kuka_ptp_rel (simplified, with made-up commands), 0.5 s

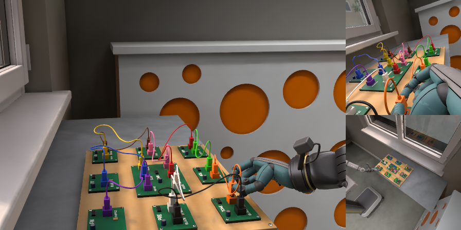R joints -60 89 -53 122 42 -26 126, 515 -127 852, 88 -4 -47, 0 -100 7, 3, tips 14 27 90, 16 49 91, 5 38 53. Torso joints 585. Base. Camera 734 496 1133, -18 -96 -22, -98 18 -1

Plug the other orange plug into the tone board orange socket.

PTP_REL {A1 0.02, A2 0.38, A3 0.03, A4 -0.37, A5 0.45, A6 0.27, A7 -0.28}
GRIP(0.0)
